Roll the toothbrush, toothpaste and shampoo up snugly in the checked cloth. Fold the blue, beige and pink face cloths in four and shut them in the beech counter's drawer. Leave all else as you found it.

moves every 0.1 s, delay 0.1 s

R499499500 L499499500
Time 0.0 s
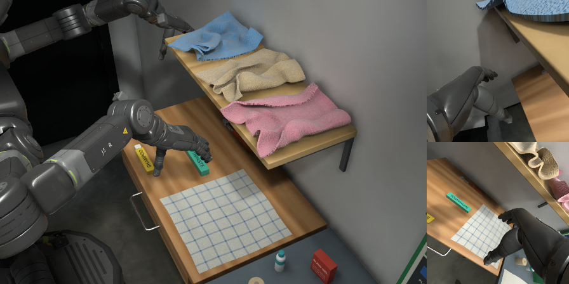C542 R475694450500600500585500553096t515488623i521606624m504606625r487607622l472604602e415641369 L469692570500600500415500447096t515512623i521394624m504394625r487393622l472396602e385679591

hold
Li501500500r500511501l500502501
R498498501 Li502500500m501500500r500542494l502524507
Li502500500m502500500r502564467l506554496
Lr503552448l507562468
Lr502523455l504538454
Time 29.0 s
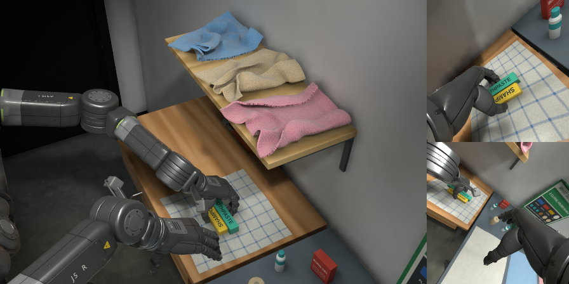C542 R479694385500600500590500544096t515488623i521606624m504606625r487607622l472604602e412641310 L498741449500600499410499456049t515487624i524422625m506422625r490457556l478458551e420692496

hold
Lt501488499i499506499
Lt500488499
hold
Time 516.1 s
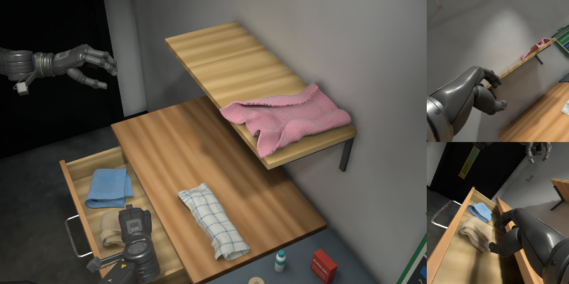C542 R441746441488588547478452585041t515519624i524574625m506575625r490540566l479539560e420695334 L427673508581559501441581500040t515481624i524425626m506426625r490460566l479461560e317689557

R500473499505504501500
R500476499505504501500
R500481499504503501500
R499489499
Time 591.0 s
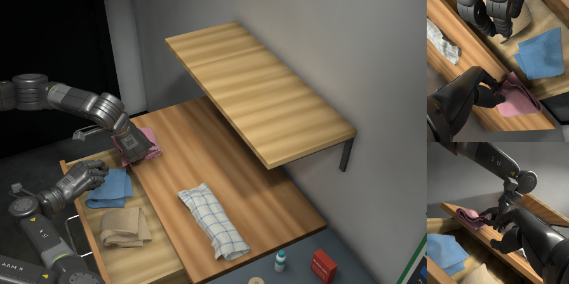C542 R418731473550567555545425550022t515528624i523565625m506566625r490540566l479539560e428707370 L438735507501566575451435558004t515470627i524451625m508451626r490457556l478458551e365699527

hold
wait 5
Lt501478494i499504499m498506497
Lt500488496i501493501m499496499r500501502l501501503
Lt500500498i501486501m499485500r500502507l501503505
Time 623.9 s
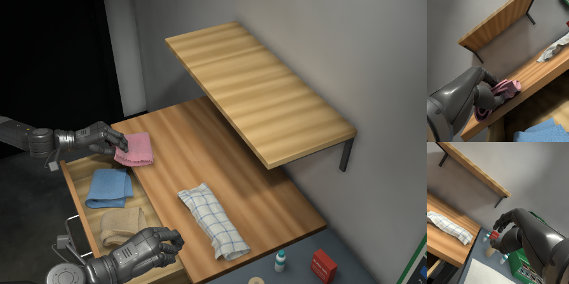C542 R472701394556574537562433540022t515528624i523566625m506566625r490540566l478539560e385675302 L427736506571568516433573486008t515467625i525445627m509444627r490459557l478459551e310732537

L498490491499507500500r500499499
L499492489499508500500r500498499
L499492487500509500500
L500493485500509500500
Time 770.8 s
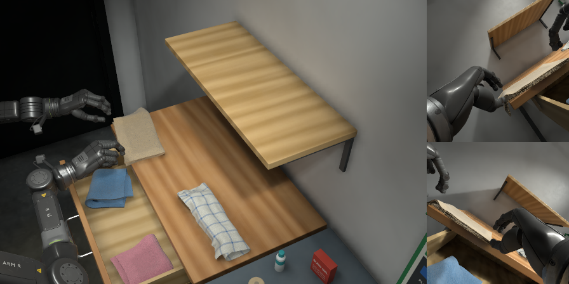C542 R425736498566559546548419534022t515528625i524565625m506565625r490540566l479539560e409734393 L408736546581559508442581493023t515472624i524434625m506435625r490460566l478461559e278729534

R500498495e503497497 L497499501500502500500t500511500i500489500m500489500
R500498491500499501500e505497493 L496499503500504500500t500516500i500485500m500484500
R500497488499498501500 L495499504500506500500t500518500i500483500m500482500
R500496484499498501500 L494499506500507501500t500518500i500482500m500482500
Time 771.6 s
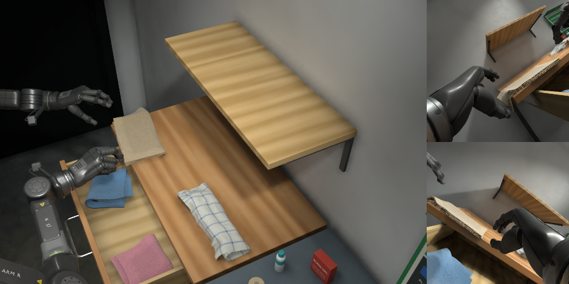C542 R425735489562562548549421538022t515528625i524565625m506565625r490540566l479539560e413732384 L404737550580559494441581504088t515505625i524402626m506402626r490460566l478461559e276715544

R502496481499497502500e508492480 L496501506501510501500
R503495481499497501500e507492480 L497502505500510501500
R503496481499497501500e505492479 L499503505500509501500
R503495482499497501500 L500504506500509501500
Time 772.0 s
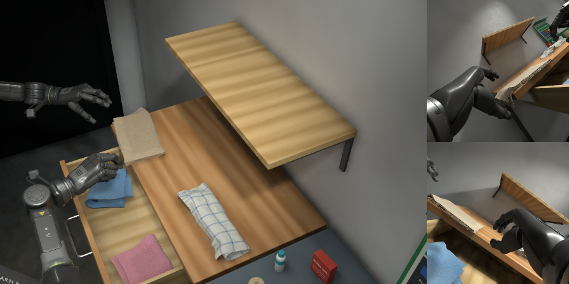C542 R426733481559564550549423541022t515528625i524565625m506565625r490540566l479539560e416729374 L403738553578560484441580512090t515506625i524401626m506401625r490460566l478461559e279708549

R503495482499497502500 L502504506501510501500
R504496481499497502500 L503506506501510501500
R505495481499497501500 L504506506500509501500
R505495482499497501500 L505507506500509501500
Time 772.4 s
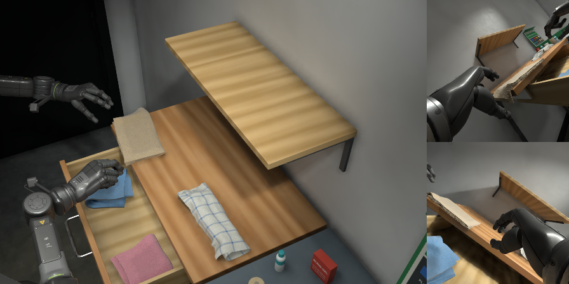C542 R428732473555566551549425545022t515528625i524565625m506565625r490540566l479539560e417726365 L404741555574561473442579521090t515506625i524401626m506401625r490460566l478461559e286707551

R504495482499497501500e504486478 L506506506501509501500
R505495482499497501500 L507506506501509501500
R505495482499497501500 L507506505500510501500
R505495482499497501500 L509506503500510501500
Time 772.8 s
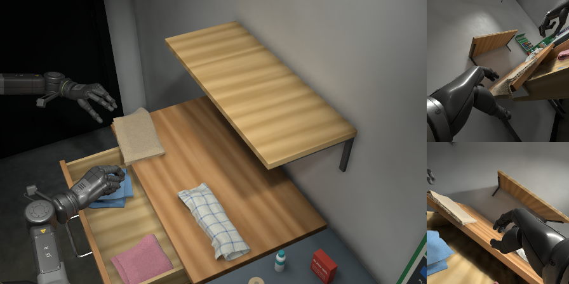C542 R430730466552568552548426548022t515528625i524565625m506565625r490540566l479539560e418720355 L406744558569563464445578529090t515506625i524401626m506401625r490460566l478461560e295710552

R505495481499497501500 L512506501501509501500
R506494482499496501500 L515506498501509501500
R506495482499496501500 L516506495501509501500
R506495484499497501500 L516504494501508501500
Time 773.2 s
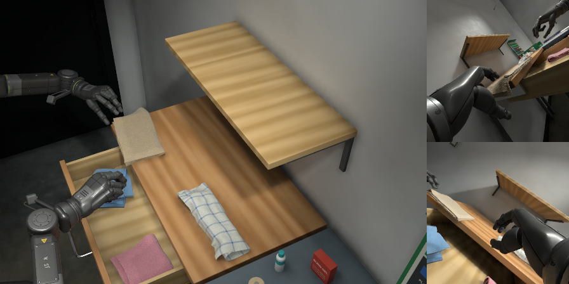C542 R432728459548569554546428552022t515528625i524565625m506565625r490540566l479539560e418714344 L411748558562564454449577537090t515506625i524401626m506401625r490460566l478461560e309713551

R505496487499498501500 L513503494501506500500
R503497491e500489490 L509502495500504500500
R501498494500499500500 L506501497500503500500
hold
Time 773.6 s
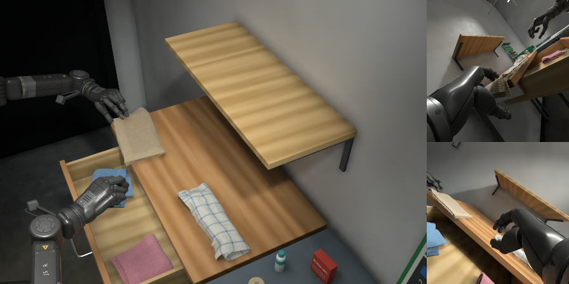C542 R434727454546570554545429554022t515528625i524565625m506565625r490540566l479539560e417708337 L416749556558564449452577542090t515506625i524401626m506401625r490460566l478461560e322714548

L501499499
hold
hold
R500499499
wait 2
L500499498
L501499497
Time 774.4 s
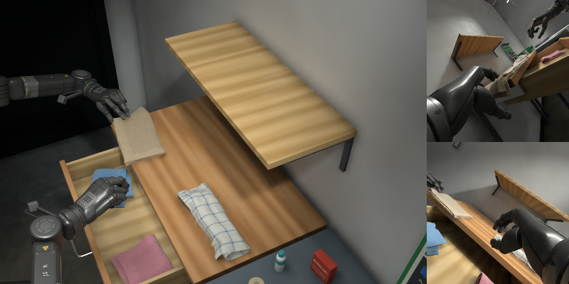C542 R434727454546570554545429554022t515528625i524565625m506565625r490540566l479539560e417707336 L417750556558564449452577542090t515506625i524401626m506401625r490460566l478461560e324713548

L503499496500501500500
L505499495
L507499493500502500500
L508499492500502500500
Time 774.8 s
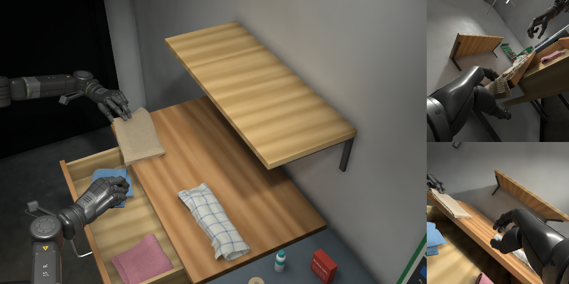C542 R434727454546570554545429554022t515528625i524565625m506565625r490540566l479539560e417707336 L419750554557564448452577543090t515506625i524401626m506401625r490460566l478461560e326713547

L509499492501502500500
L509498491501502500500
L509498492500502500500
L508499492500502500500
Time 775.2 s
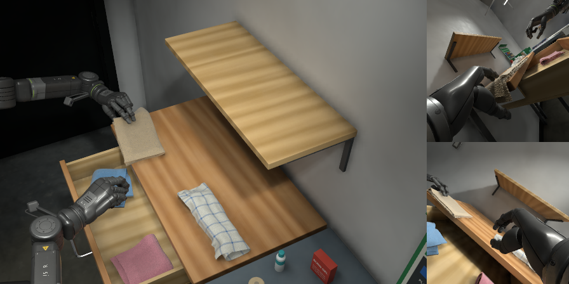C542 R434727454546570554545429554022t515528625i524565625m506565625r490540566l479539560e417707336 L423750551555564447454576545090t515506625i524401626m506401625r490460566l478461560e330713546

L507499492
L505499494500501500500
L504499496
L503499497500501500500
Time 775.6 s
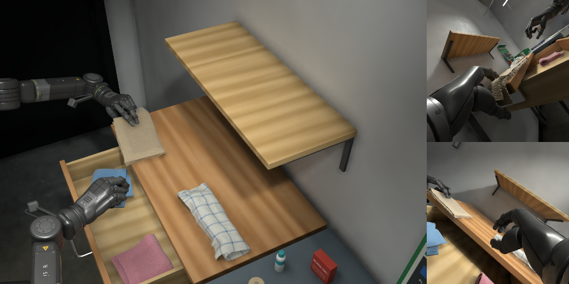C542 R434727454546570554545429554022t515528625i524565625m506565625r490540566l479539560e417707336 L426750548554564446455577546090t515506625i524401626m506401625r490460566l478461560e334713544

hold
hold
hold
L499497499t500496500i500504500m500505500
L498496500
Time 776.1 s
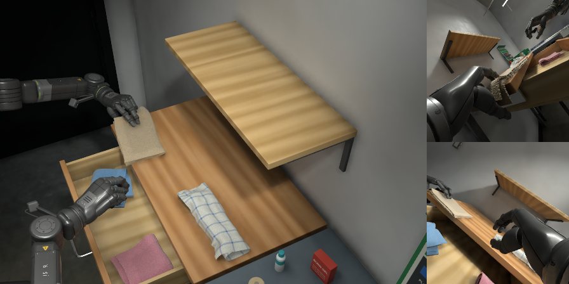C542 R434727454546570554545429554022t515528625i524565625m506565625r490540566l479539560e417707336 L426750548554564445455577546090t515506625i524401626m506401625r490460566l478461560e336713543

L498495500t500496500i500504500
L498494501500501499500t500497500i500504500m500505500
L497494501t500496500i500504500m500505500
L497494501i500504500m500505500
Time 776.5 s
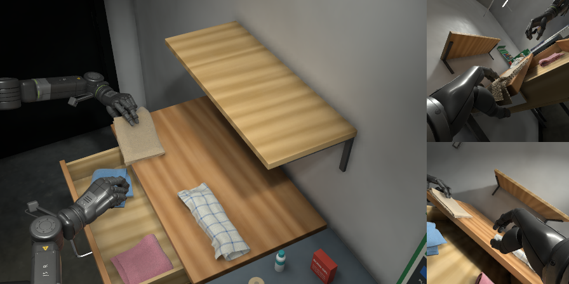C542 R434727454546570554545429554022t515528625i524565625m506565625r490540566l479539560e417707336 L426749548554564445456577546080t515501625i524406626m506406625r490460566l478461560e335713544

L498494501499501500500t500497500i500504500m500505500
L498494502t500497500i500504500m500505500
L498495501t500497500i500504500m500505500
L497496501500501499500t500497500i500504500m500505500
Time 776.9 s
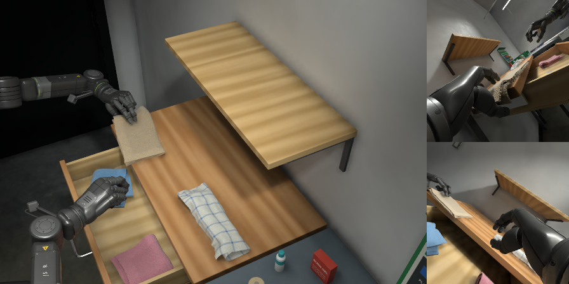C542 R434727454546570554545429554022t515528625i524565625m506565625r490540566l479539560e417707336 L425747549553563444456577546070t515497625i524412626m506413625r490460566l478461560e336712544

L497496501t500497500i500504500m500505500
L498495501t500497500i500504500m500505500
L497496502499501500500t500497500i500504500m500505500
L497496502t500497500i500505500m500505500
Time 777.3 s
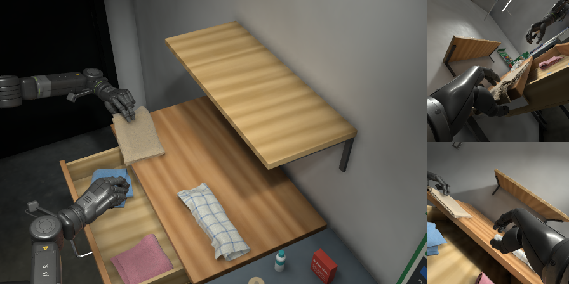C542 R434727454546570554545429554022t515528625i524565625m506565625r490540566l479539560e417707336 L424745550553563443458578546061t515494625i524417626m506419625r490460566l478461560e336711544

L498496501t500496500i500505500m500505500
L497496501500501499500i500505500m500505500
L497496502t500496500i500505500m500505500
L498496502500501500500t500496500i500505500m500505500
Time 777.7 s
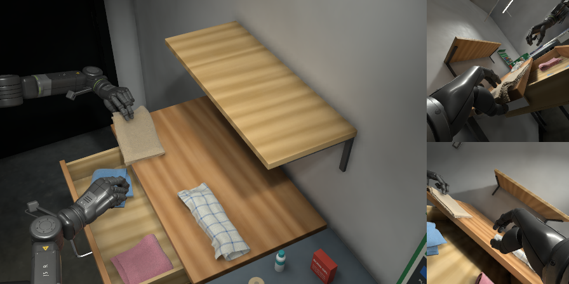C542 R434727454546570554545429554022t515528625i524565625m506565625r490540566l479539560e417707336 L423744551553562442458578546051t515490625i524422626m506425625r490460566l478461560e337710544

L498497501500501500500t500496500i500506500m500505500
L497498501t500495500i500506500m500505500
L497498502t500495500i500506500m500505500
L497497502500501500500t500494500i500506500m500505500
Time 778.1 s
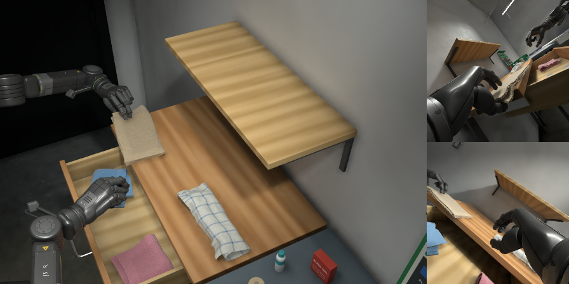C542 R434727454546570554545429554022t515528625i524565625m506565625r490540566l479539560e417707336 L423744552552562441459579546040t515485625i524429626m506431626r490460566l478461560e339709544

L497498501t500494500i500506500m500505500
L498498501t500494500i500506500m500505500
L498498501t500494500i500506500m500506500
L498497501t500494500i500506500m500506500
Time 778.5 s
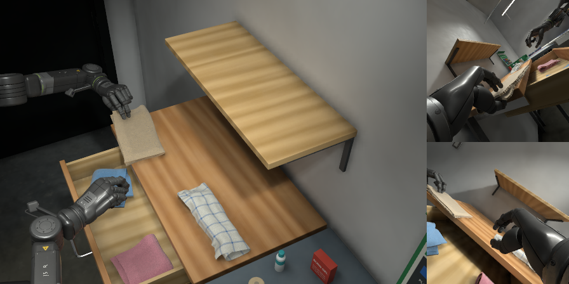C542 R434727454546570554545429554022t515528625i524565625m506565625r490540566l479539560e417707336 L422743553552562441459579547026t515478625i524437626m506438626r490460566l478461560e341709543

L497498502500501500500t500494500i500506500m500506500
L497498502t500493500i500506500m500506500
L498497501t500493500i500507500m500506500
L497498501t500493499i500507499m500506499
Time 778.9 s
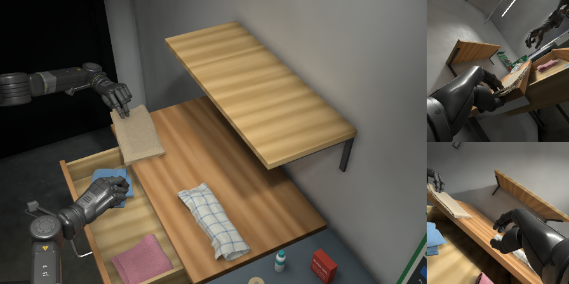C542 R434727454546570554545429554022t515528625i524565625m506565625r490540566l479539560e417707336 L421743554551561440460579547012t515471625i524443626m506444626r490460566l478461560e345707541

L497498501t500493499i500508498m500507499
L497499500t500493499i499507498m500507499
Lt500495499i499503499m500503498
Lt501489497i497506498m499506496r500500499l501500499
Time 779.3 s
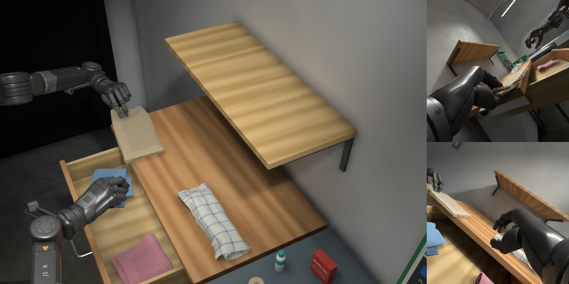C542 R434727454546570554545429554022t515528625i524565625m506565625r490540566l479539560e417707336 L420742555551562440460579547005t515468625i525449626m507448627r490460566l478461560e346706541

Lt501483495i497509497m499508495r500500497l501500497
Lt502483495m499510496
Lt502483495r500500497
Lr500500497l500500498
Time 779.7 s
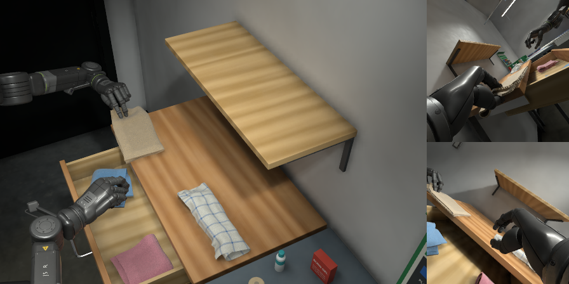C542 R434727454546570554545429554022t515528625i524565625m506565625r490540566l479539560e417707336 L420743555551562440460579547004t514468625i524450626m507448626r490460563l479461557e346706541

Li497508497m499509495l501500498
Lt502482495r500500497l501499498
Lr500500497l500499498
Ll500500498
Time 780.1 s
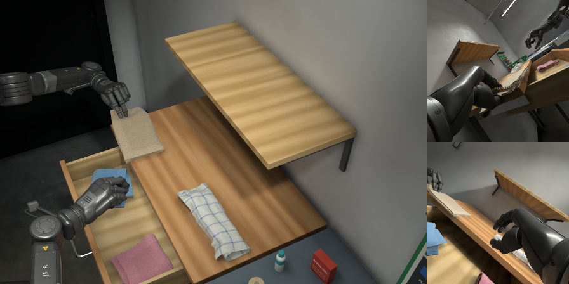C542 R434727454546570554545429554022t515528625i524565625m506565625r490540566l479539560e417707336 L420743555551562440460579547003t514468625i524450626m507449627r491460560l479460555e346706541

Lr500499497l500500498
Ll500499498
L499498499501500500500
L500496499r499499499
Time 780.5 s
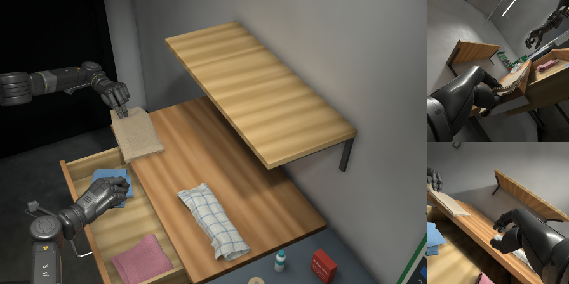C542 R434727454546570554545429554022t515528625i524565625m506565625r490540566l479539560e417707336 L420743555551562440460579547003t514468625i524450626m507448627r491459557l479460552e346706541

L500494499503500501500l500499499
L500490498505500502500r499498499
L500487496507500503500
L500485495508500503500
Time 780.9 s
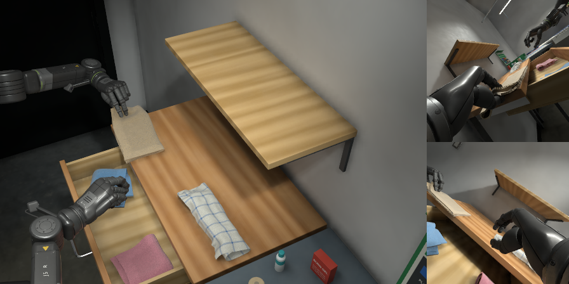C542 R434727454546570554545429554022t515528625i524565625m506565625r490540566l479539560e417707336 L421741555550565443459576550003t514467625i524450626m507448627r490458556l478458551e338707545

L501484494509500503500
L501484493509500503500
L502485493509500503500
L502487493509500503500
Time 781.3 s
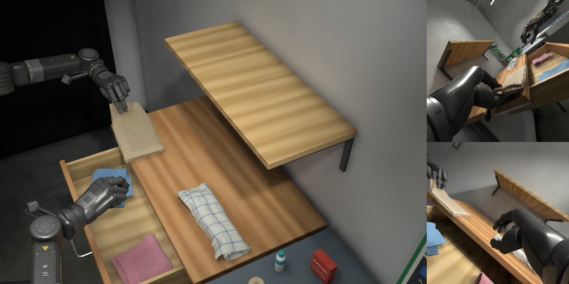C542 R434727454546570554545429554022t515528625i524565625m506565625r490540566l479539560e417707336 L421735553546574452455567560003t514467625i524450626m507448627r490457556l478458551e329703551

L502487492509500503500
L502487491509500503500
L502488491509499503500
L503489490509499503500
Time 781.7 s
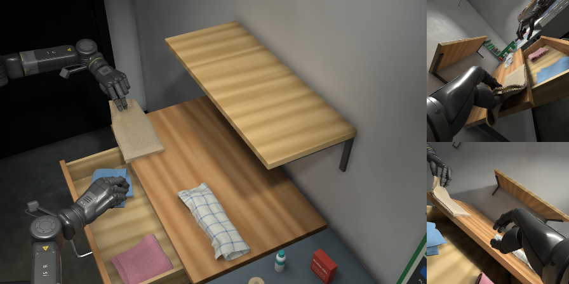C542 R434727454546570554545429554022t515528625i524565625m506565625r490540566l479539560e417707336 L422731550542582462452556568003t514468625i524450626m507448627r490457556l478458551e325698554

L503490490509500503500
L503491489509500503500
L503492489509500504500
L503493489509500504500
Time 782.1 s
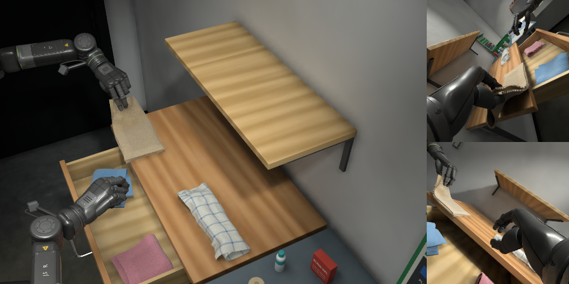C542 R434727454546570554545429554022t515528625i524565625m506565625r490540566l479539560e417707336 L423727547538589474449544574003t515468625i524450625m507449627r490457556l478458551e323694555

L504493488510500503500
L504494488510500503500
L504493488509500503500
L504494488509500504500
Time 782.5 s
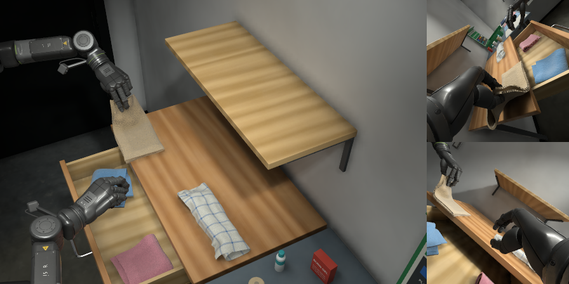C542 R434727454546570554545429554022t515528625i524565625m506565625r490540566l479539560e417707336 L425725543534593487447530580003t515468625i524451625m507449626r490457556l478458551e323689556

L503496488509500504500
L503496488509500503500
L503497488509500503500
L503498489509500504500
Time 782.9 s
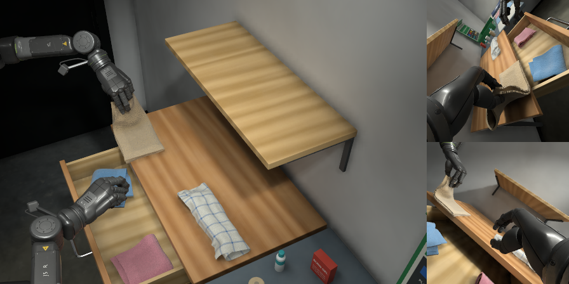C542 R434727454546570554545429554022t515528625i524565625m506565625r490540566l479539560e417707336 L427724538528596500446516583003t515468625i524451625m507449626r490457556l478458551e326685556

L503499489509500504500
L504499489509500503500
L504499489510500503500
L503500489510500504500
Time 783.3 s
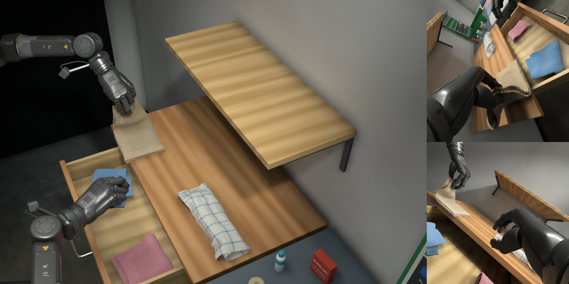C542 R434727454546570554545429554022t515528625i524565625m506565625r490540566l479539560e417707336 L428724535523596513445502584003t515468625i524451625m507449626r490457556l478458551e330681555

L503500489509500504500
L503500489509500503500
L502500490509500503500
L502500490509500503500
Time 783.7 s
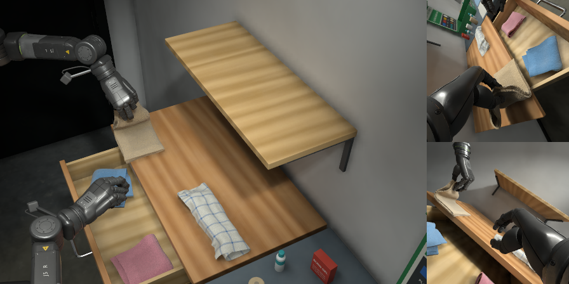C542 R434727454546570554545429554022t515528625i524565625m506565625r490540566l479539560e417707336 L430724531518595526446487583003t515468626i524451625m507449626r490457556l478458551e335678553

L503501490509500504500
L503503490510500504500
L503503490510500503500
L502504490509500503500
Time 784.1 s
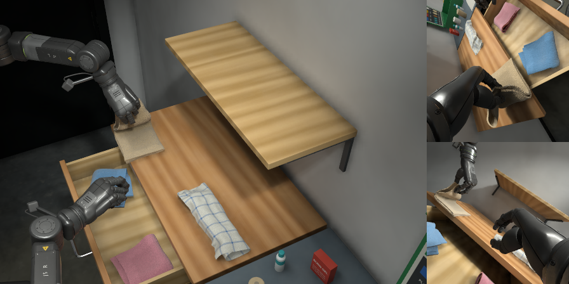C542 R434727454546570554545429554022t515528625i524565625m506565625r490540566l479539560e417707336 L431725527513591539447473580003t515468626i524451625m507450626r490457556l478458551e341675551

L503504490509500503500
L503505491509500504500
L502506491509500504500
L502507491509500503500m499508496
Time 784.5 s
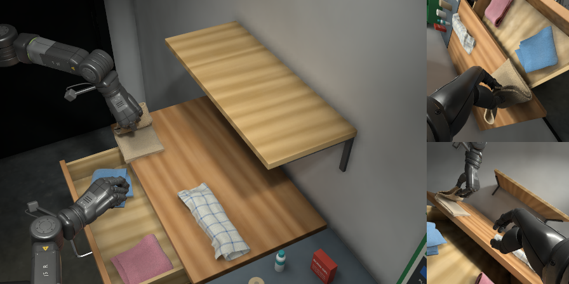C542 R434727454546570554545429554022t515528625i524565625m506565625r490540566l479539560e417707336 L432727524509585551448460576003t515469626i524451625m507450626r490457556l478458551e347673547

L502507492509500503500
L502507492509500504500
L501507493509500503500
L501506494508501502500e512495490
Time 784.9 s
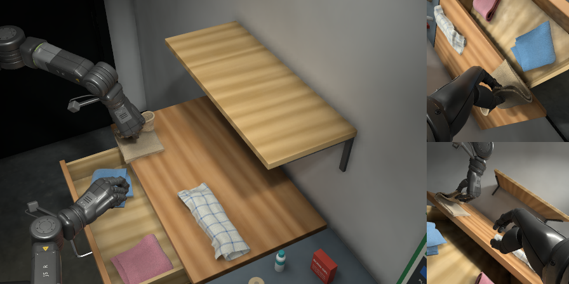C542 R434727454546570554545429554022t515528625i524565625m506565625r490540566l479539560e417707336 L433731521504578562451447569003t515469626i524451625m507450626r490457556l478458551e354672543

L500505496506500502500
L500503498
L500502499502500501500i498507497
hold
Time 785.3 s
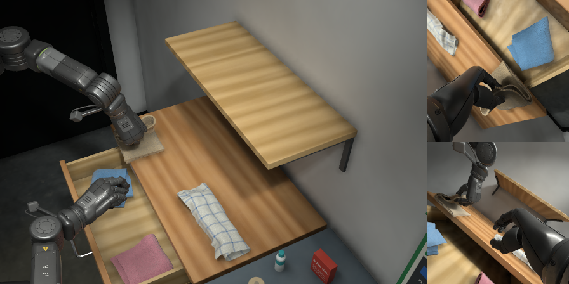C542 R434727454546570555545429554022t515528625i524565625m506565625r490540566l479539560e417707336 L434733519502572569453440564003t515469626i523452625m507450625r490457556l478458551e358671539

hold
hold
hold
Lt501481494
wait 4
L498499500
L498499501
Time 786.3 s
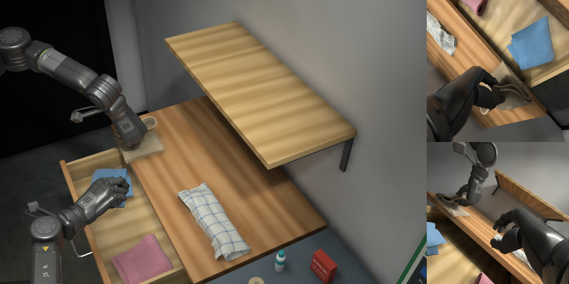C542 R434727454546570555545429554022t515528625i524565625m506565625r490540566l479539560e417707336 L434733519502572570453439564003t515469626i524451625m507450626r490457556l478458551e358671539

L498499501
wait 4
L499499500
hold
L500499498
L500499497502500501500
